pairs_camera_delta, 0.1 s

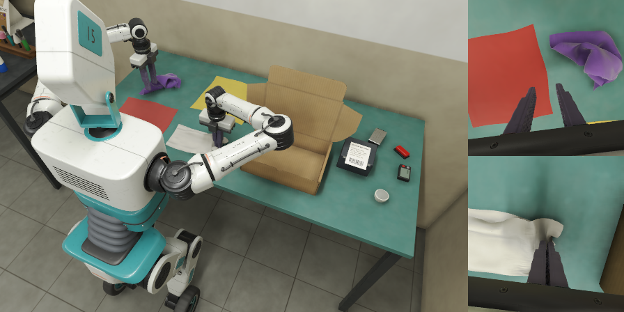R -63 -43 1327, 0 63 78, 92 31 -25, 3. L -362 -315 1421, 0 63 78, 39 -71 58, 39. Base. Camera 1018, 1 -63 -77

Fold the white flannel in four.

R: position x=+1 y=+2 z=+2 rotation rx=-0.5 ry=+0.0 rz=+0.0 grip=+15 | L: position x=+0 y=+0 z=+0
